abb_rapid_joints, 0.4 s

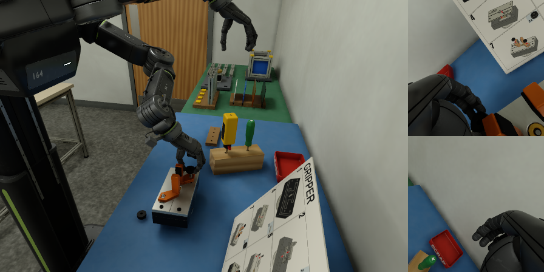R joints 106 -10 -90 49 77 -71 45, 623 142 440, 2 -1 -100, 96 29 1, 58, tips 12 4 105, 18 74 106, 3 75 106, -11 75 102, -23 77 91. L joints 64 9 -93 86 27 -81 91, 527 -49 123, 1 0 -100, -99 -10 -1, 20, tips 12 -22 104, 20 -55 105, 5 -55 105, -8 -35 47, -18 -35 43. Torso joints 877. Base. Camera 646 -591 570, -13 85 -51, 99 16 3
T_ROB_R: MoveAbsJ [105.8,-9.6,-89.5,48.8,76.6,-71.2,44.9], vmax, fine, tool0;
T_ROB_R: g_MoveTo 58.2;
T_ROB_R: Set_thumb [12.4,3.8,104.6];
T_ROB_R: Set_index [17.9,74.5,105.8];
T_ROB_R: Set_middle [3.3,74.8,105.6];
T_ROB_R: Set_ring [-11.1,75.2,101.7];
T_ROB_R: Set_little [-23.3,76.7,91.1];
T_ROB_L: MoveAbsJ [64.5,9.0,-92.8,86.4,27.0,-81.2,91.3], vmax, fine, tool0;
T_ROB_L: g_MoveTo 20.2;
T_ROB_L: Set_thumb [12.2,-22.4,104.0];
T_ROB_L: Set_index [20.1,-55.1,105.2];
T_ROB_L: Set_middle [4.9,-55.3,105.0];
T_ROB_L: Set_ring [-8.1,-35.2,47.0];
T_ROB_L: Set_little [-18.3,-34.7,43.2];
Set_torso [876.7];
Set_base [0.0,0.0,0.0];

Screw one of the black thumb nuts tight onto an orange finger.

T_ROB_R: MoveAbsJ [105.9,-9.6,-89.5,48.7,76.7,-71.2,44.8], vmax, fine, tool0;
T_ROB_R: g_MoveTo 58.5;
T_ROB_R: Set_thumb [12.4,3.9,104.6];
T_ROB_R: Set_index [17.9,74.6,105.8];
T_ROB_R: Set_middle [3.3,74.6,105.5];
T_ROB_R: Set_ring [-11.0,75.0,101.7];
T_ROB_R: Set_little [-23.0,76.0,91.2];
T_ROB_L: MoveAbsJ [65.5,9.2,-94.3,85.9,28.4,-79.7,92.3], vmax, fine, tool0;
T_ROB_L: g_MoveTo 5.3;
T_ROB_L: Set_thumb [13.1,-36.4,100.0];
T_ROB_L: Set_index [18.9,-47.4,103.2];
T_ROB_L: Set_middle [4.5,-48.7,102.0];
T_ROB_L: Set_ring [-8.2,-35.3,46.7];
T_ROB_L: Set_little [-17.8,-34.0,43.9];
Set_torso [875.8];
Set_base [-0.1,0.0,0.0];
